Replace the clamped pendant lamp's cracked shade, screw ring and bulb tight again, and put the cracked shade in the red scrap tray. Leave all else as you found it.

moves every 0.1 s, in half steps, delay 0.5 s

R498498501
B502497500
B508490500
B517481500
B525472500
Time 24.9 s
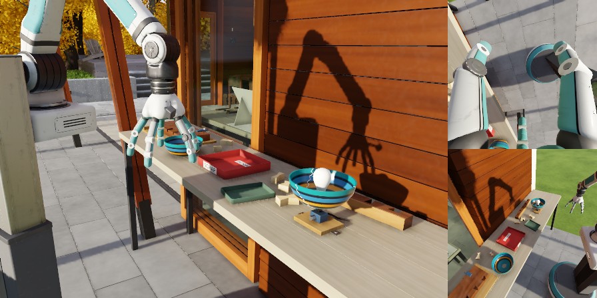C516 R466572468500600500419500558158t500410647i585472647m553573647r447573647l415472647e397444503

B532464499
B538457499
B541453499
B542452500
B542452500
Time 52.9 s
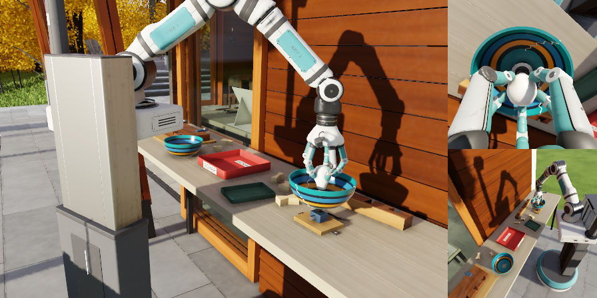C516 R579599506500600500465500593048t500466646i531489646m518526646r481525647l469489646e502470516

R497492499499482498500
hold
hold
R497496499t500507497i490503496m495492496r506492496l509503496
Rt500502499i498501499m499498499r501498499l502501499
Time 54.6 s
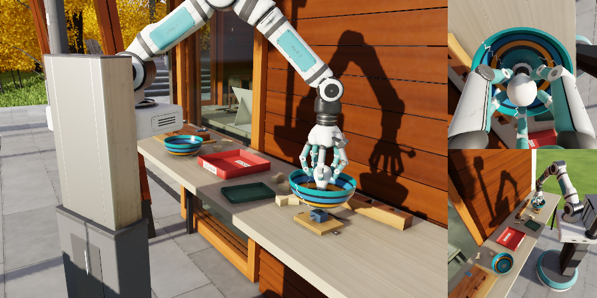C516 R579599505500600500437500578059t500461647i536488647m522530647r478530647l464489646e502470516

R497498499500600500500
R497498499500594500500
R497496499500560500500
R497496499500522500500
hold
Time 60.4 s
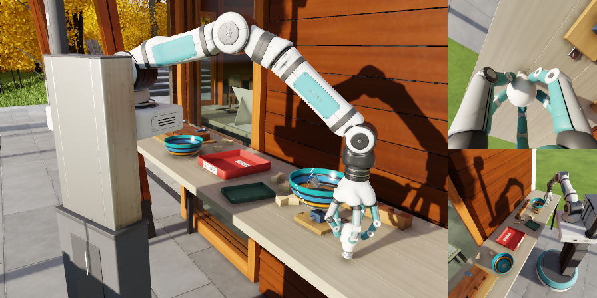C516 R585621456500600500599500517049t500468646i530490646m519526646r480527647l468489647e510499490

hold
R497500499
R498506501
R497508502
R497508502
R498508501
R498508501
R498512501
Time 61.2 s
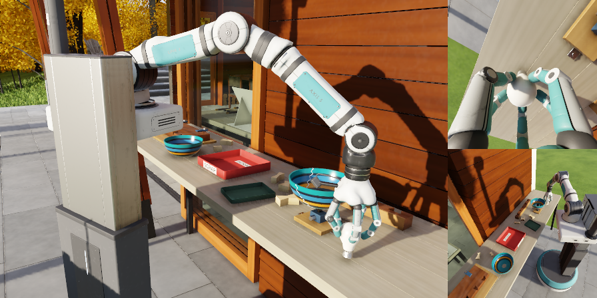C516 R585621456500600500599500517049t500468646i530490646m519526646r481527647l468489647e510499490

R498498501
hold
hold
hold
hold
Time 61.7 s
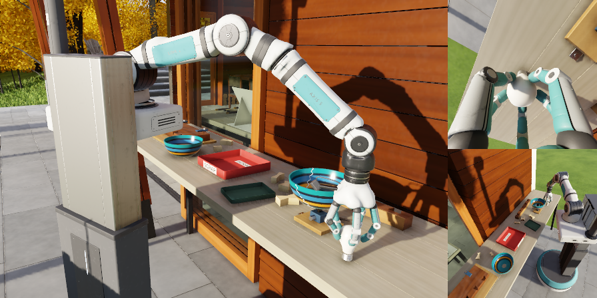C516 R585623456500600500599500517049t500468646i530490646m519526646r481527647l469489647e511500490

hold
Rt500507498i491503497m494493497r505492497l509503497
R498498501498500501500t500501500i499500500m499499500r501499500l501500500
Rt500499500i501500500m500501500r500501500l499500500
hold
Rt500499499i500500499m500500499r500500499l500500499
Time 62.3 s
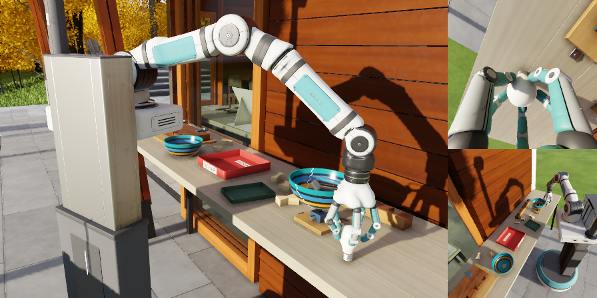C516 R586623456500600500599500517049t500468646i530490646m519526646r481527647l468489647e511500490

Ri501500500m501501500r499500500l499500500
Rt500496500i504498500m503504500r497503500l496499500
R497494499t500492500i508497500m505508500r495507500l492498500
R497480499t500492500i508497500
R498464501m503504500r497504500l496499500
R498446501r499501500
R498436504499506498500
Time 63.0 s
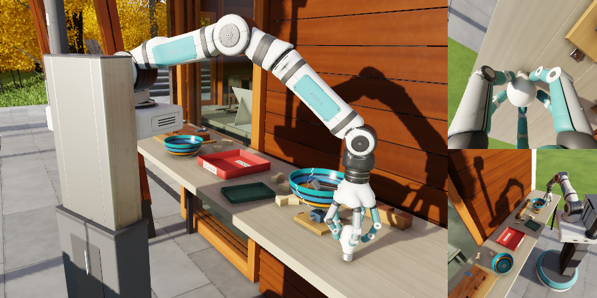C516 R586623456499600500599501517055t500465646i533489646m521528647r479529647l465489647e511500490

R497426511499530498500
R495426519500558500500
R495434531501580502500
R493448541501592502500
R492460551500598500500
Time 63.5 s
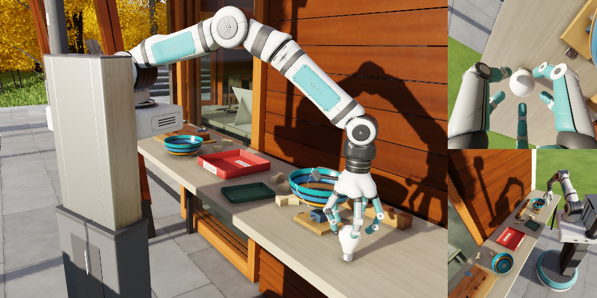C516 R585613456500600499599500515070t500457646i541487646m525535647r475535647l459487647e508493491

R491468556500598500500
R490476559500596500500
R490480559500596500500
R491486561502596499500
R489490562502596499500
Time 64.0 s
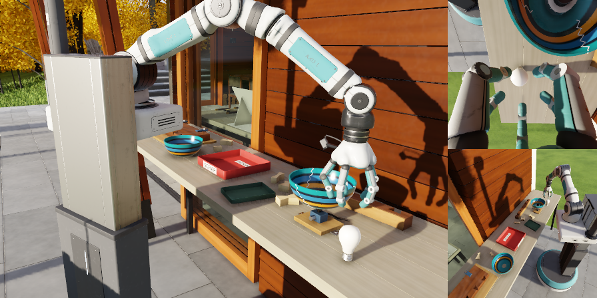C516 R584597465500600499584500446070t500457646i541487646m525535647r475535647l459487647e504480497

R490496563500596500500
R489502562500596500500
R489508562500596500500
R489514562500594500500
R489520557500594500500
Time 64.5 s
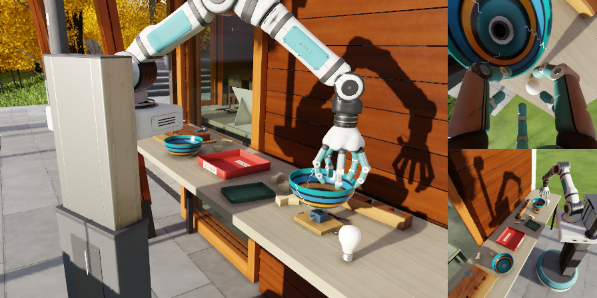C516 R582593481500600500511500401070t500457646i541487646m525535647r475535647l459487647e502473505

R492526553502596499500
R492538546502598499500
R494550538500592500500
R493564525500566500500
R495568512500536500500
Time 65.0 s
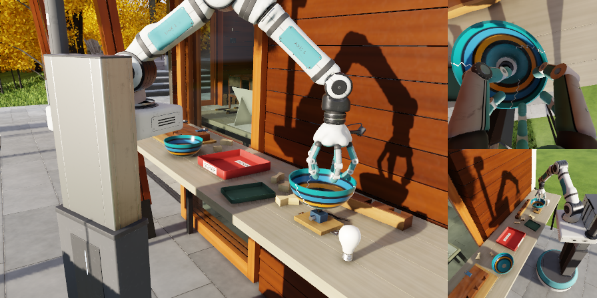C516 R580596497499600500431499428070t500457646i541487646m525535647r475535647l459487647e502470512

R497558502500514500500
R498538501499504498500
R496518500
hold
hold
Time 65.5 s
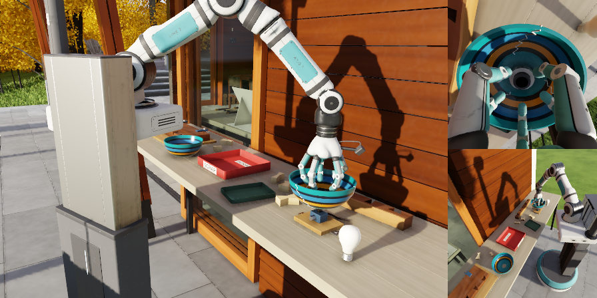C516 R579611505499600500401499488070t500457646i541487646m525535647r475535647l459487647e507477515

hold
Rt500501500i499501500m499499500r502498500l502501500
R498502501r502498499l503501499
R498506501t500504499i493502499m495494498r505493498l508502498
R497510499t500502500i498500500m499499500r500499500l501500500
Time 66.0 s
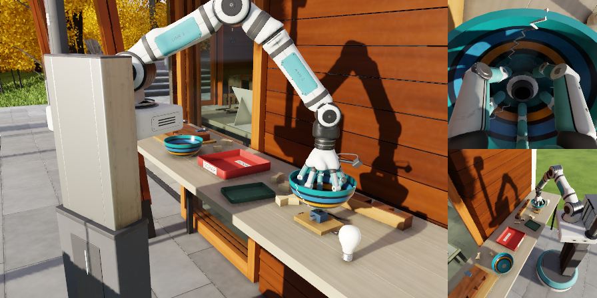C516 R579617505500600500401500489070t500457646i541487646m525535647r475535647l459487647e509480515

R497510499t500502500i497501499m498497499r502497499l503501499
R497508499t500500501i502500501m501502501r498502501l497499501
R498508501m501501501
R497508499
R497498499
Ri502499501m502501501r498502501
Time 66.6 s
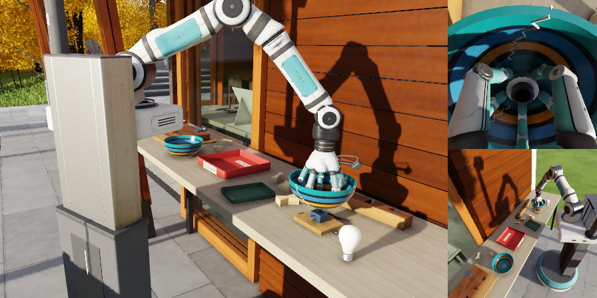C516 R579619505500600500401500489062t500460646i537488646m523531646r477531646l464488646e510482515

hold
Ri501499500m501501500r500501500
hold
hold
R496496500t500503500i497501500m498497500r502497500l503501500
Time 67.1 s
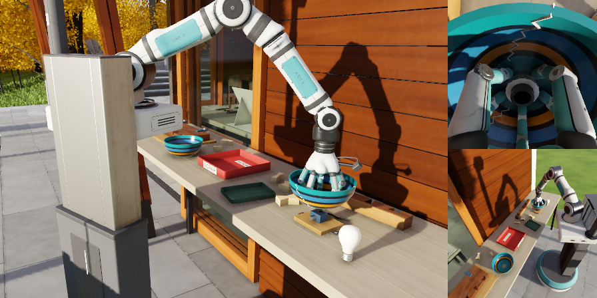C516 R579619505500600500401500489064t500460647i538488647m523532647r476532647l462488647e510482515

Rt500507500i493502500m496494500r504494500l506502500
Rt500510500i490503500m494492500r506492500l509503500
R497496502t500508500l508502500
Rt500503498i496501498m498497498r503496498l504501498
R496498500502498499500t500508495i489503494m493491494r507490494l510503494
R497498499502496499500t500513493i482505491m489486491r510485491l516505492
R497496499500488500500t500513495i483505492m490487493r510487493l515505493
R498494501500452500500i484505493m491488494
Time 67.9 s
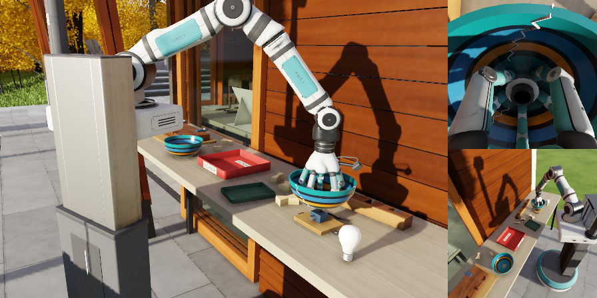C516 R579619505500600500401500489053t500465648i533489648m521528648r480528648l467489647e510481515

R498494501500416500500
R498494501500398500500l514505494
R498494501500394500500
R498494501500394500500
R498494501500394500500
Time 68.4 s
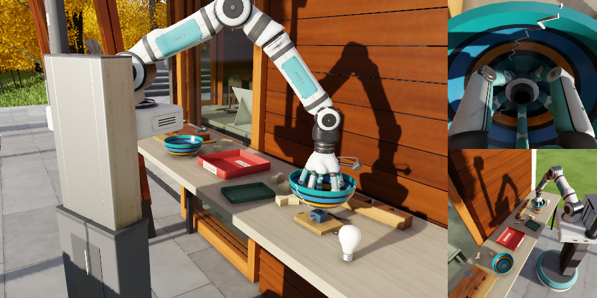C516 R579619505500600500404500473051t500466646i533490646m520527646r480527646l469489646e510482515

R497494502502394499500
R497494502502394499500
R497494502500394500500
R497494502500394500500
R497494502500394500500
